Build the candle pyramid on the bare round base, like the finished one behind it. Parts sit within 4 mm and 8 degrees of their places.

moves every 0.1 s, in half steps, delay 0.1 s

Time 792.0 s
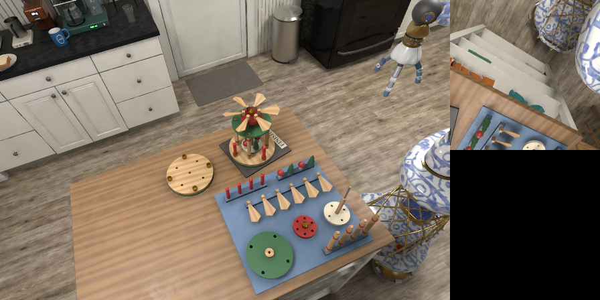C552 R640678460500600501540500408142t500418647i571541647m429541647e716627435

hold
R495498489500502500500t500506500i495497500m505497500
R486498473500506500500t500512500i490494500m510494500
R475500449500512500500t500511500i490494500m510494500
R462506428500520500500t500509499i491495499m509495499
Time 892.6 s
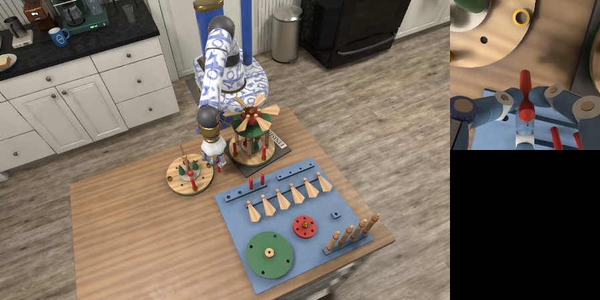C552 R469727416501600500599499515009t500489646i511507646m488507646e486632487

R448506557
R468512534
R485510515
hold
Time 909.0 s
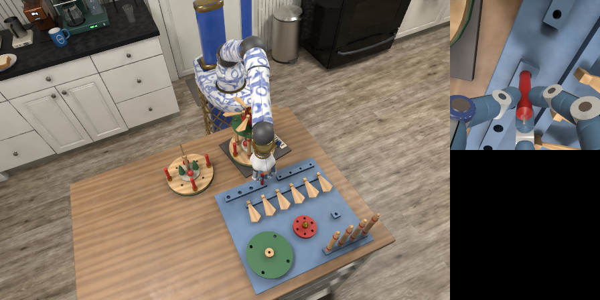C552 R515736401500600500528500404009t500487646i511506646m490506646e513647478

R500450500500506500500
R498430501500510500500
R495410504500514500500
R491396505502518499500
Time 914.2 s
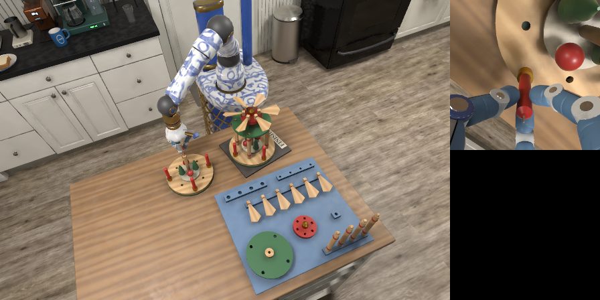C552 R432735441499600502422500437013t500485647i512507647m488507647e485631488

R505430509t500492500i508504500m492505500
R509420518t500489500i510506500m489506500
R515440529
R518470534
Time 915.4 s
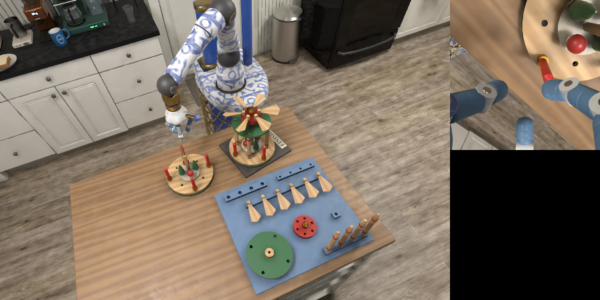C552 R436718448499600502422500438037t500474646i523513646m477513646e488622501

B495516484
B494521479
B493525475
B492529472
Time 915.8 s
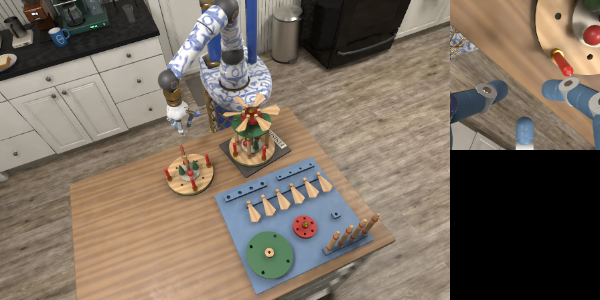C552 R436717455499600502419500442038t500474646i523513646m477513646e491622505

B491532468
B490536464
B489539461
B488542458
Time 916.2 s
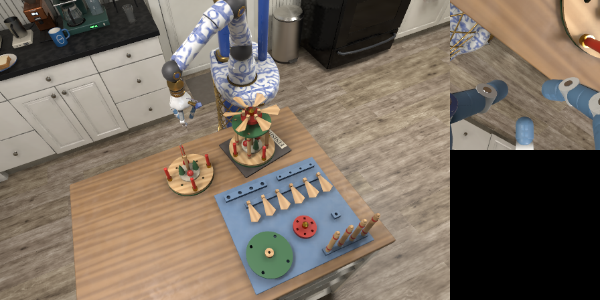C552 R438717469499600502413500450038t500474646i523513646m477513646e497622512

B488544456
B488546454
B487548452
B487550451
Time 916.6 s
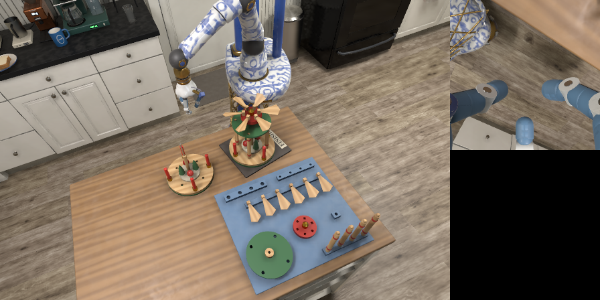C552 R443717487499600502407500462038t500474646i523513646m477513646e507622522

B487550451
B487550450
B487550450
B487550451
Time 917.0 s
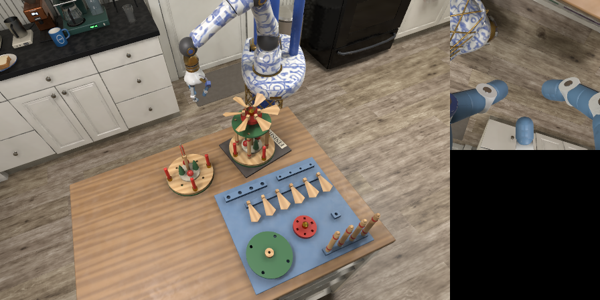C552 R451717507500600502403500477038t500474646i523513646m477513646e520622532

B487548452
B487547454
B488544456
B489542458
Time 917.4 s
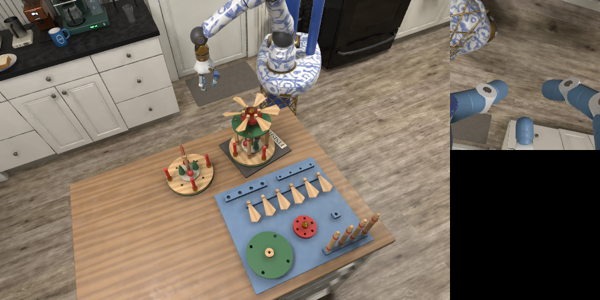C552 R462717524500600502400500491038t500474646i523513646m477513646e533622539

B489539461
B490537464
B491533467
B492529471
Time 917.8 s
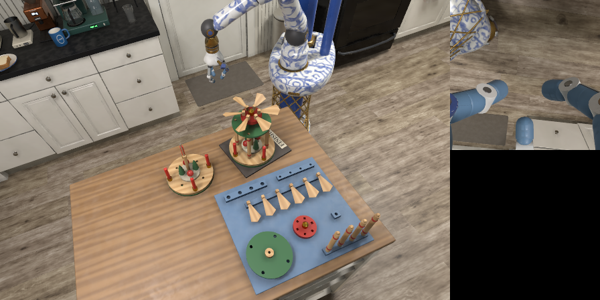C552 R474717538500600502400500503038t500474646i523513646m477513646e548622544

B492525475
B493521479
B495516483
B497512488
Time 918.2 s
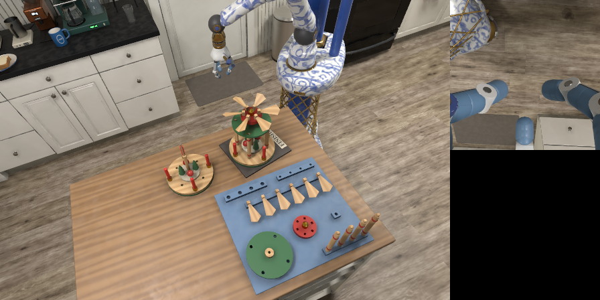C552 R480717544500600502400500509038t500474646i523513646m477513646e553622546

B498507493
B499504497
B501505496
B504511490
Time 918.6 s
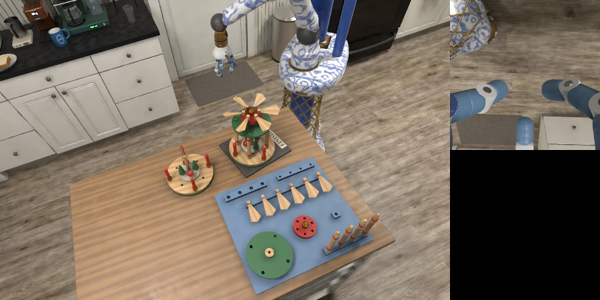C552 R481717546500600502401500511038t500474646i523513646m477513646e556622546

B508520482
B511528474
B513535468
B515541462
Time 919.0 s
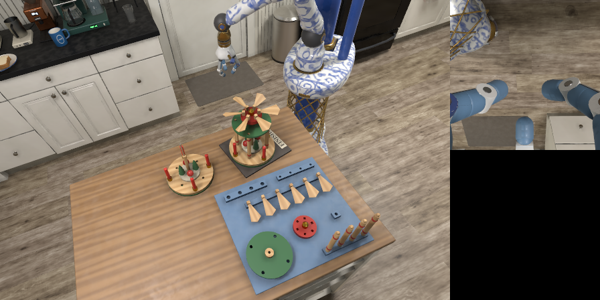C552 R486717545501600502401500517038t500474646i523513646m477513646e560622542

B518548456
B521553451
B523557447
B524560443
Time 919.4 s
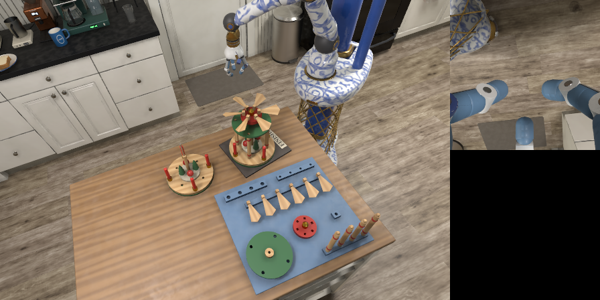C552 R497717544501600502405500530038t500474646i523513646m477513646e569622531

B526564440
B527566439
B527566439
B527565439
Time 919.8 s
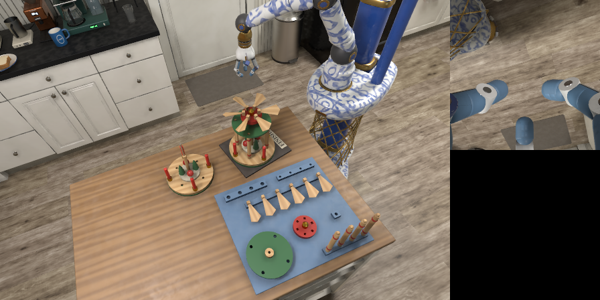C552 R510717540501600502412500547038t500474646i523513646m477513646e579622515

B526565439
B525563441
B524561444
B523556448
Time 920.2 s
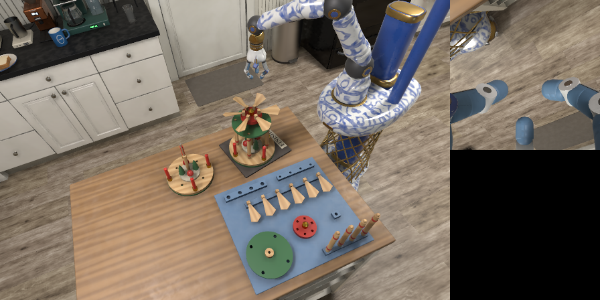C552 R524717532501600502423500563038t500474646i523513646m477513646e587622492

B520552452
B518546457
B515540463
B513534469
